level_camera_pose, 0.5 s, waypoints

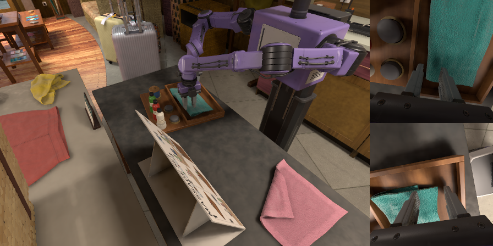R 21 634 994, -8 100 -3, 93 8 36, 50. L 7 610 781, 0 100 0, 93 0 37, 33. Base. Camera 673, -2 68 73, 100 2 0
R505658498492600497593508536050 L502652445500600500593500537033 B500500500

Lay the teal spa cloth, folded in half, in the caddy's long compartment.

R505660498492600497593508536028
